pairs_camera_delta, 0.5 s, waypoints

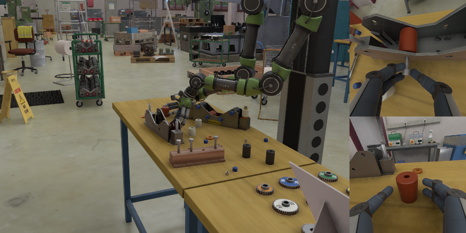R -44 -27 1961, -85 37 -37, -48 -27 84, 61, tips 0 -39 145, 12 38 147, -12 38 147. L 16 40 1699, -31 93 -21, -41 7 91, 9, tips 0 13 145, 12 -13 146, -12 -14 146. Base. Camera 595, 0 -95 -30

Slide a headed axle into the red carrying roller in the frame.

R: position x=+0 y=+0 z=+0 grip=+1 thumb thumb_x=+0 thumb_y=+0 thumb_z=+0 index index_x=+0 index_y=+0 index_z=+0 middle middle_x=+0 middle_y=+0 middle_z=+0 | L: position x=-10 y=+0 z=-6 rotation rx=+0.0 ry=+0.0 rz=+0.1 grip=-9 thumb thumb_x=+0 thumb_y=-13 thumb_z=-5 index index_x=+0 index_y=+10 index_z=-4 middle middle_x=+0 middle_y=+10 middle_z=-4 | base forward=+0 left=-1 turn_left=+0.0
